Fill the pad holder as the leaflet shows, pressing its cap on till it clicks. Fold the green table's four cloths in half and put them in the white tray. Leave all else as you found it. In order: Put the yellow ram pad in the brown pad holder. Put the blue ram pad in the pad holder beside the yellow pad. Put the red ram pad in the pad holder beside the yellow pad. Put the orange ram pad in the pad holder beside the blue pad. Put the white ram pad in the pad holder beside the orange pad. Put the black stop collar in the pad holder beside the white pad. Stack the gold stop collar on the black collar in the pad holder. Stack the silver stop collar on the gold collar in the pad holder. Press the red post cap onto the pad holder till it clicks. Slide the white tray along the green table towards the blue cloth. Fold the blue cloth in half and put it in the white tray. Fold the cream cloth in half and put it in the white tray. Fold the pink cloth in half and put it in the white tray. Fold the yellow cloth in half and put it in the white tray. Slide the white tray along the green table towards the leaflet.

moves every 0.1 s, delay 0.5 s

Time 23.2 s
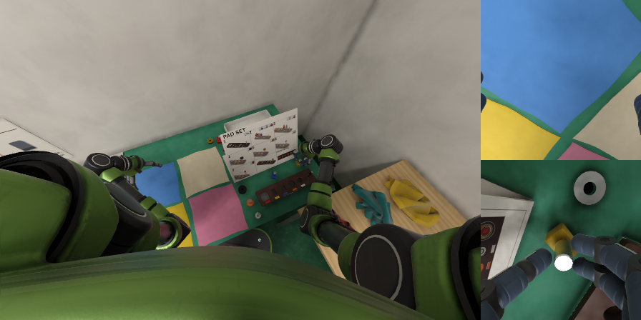C562 R582704360499600500580501439015t500484646i512517646m488517646e564651269 L383682327500600500562500578126t500575645i512426647m488426647e436655262 E508562

Rt500513495i500492497m500495497
Rt500515495i500490497m500494497
Rt500512495i500489496m500493497
hold
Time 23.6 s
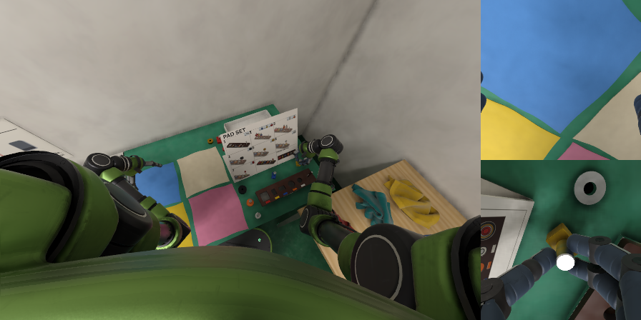C562 R582704360499600500580501439008t500488646i512514647m488512647e564651269 L383682327500600500562500578126t500575645i512426647m488426647e436655262 E508562

Ri500488495
Rt500511495m500492497
hold
Rt500512495i500487495
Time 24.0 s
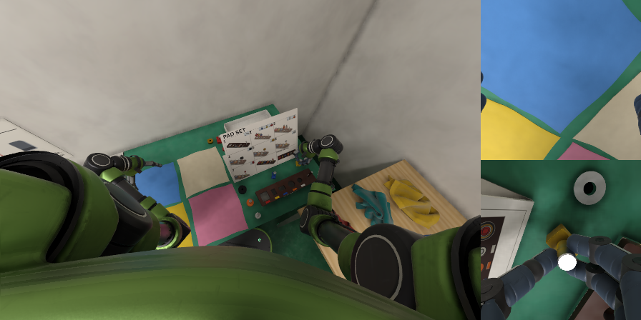C562 R582704360499600500580501439004t500491645i512514647m488510646e564651269 L383682327500600500562500578126t500575645i512426647m488426647e436655262 E508562

hold
Rm500492496
R501498499t500513494
R501495499i500486495m500491496
R500490499
R499482498i500486494
R497476496t500514493
R491474490500497500500t500515493i500485494m500490496
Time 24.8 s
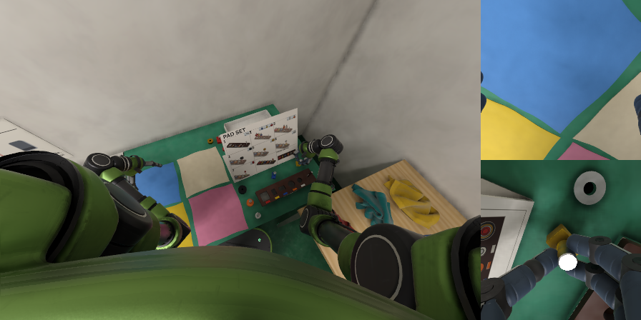C562 R582704360499600500580501439003t500491645i512514647m488510646e564651269 L383682327500600500562500578126t500575645i512426647m488426647e436655262 E508562

R485477483500495500500
R479485476500492500500
R476492472499491500500
R474497470499490500500
